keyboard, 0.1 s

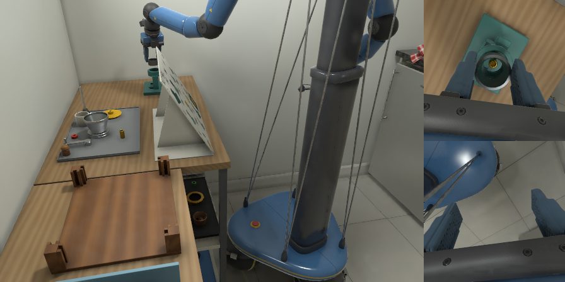R 482 680 1428, -5 99 9, 19 -8 98, 94. L -287 413 1544, -14 95 28, 90 0 44, 47. Base. Camera 1420, -1 49 87, 100 2 0

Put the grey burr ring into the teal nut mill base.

L> d1 f5 x10
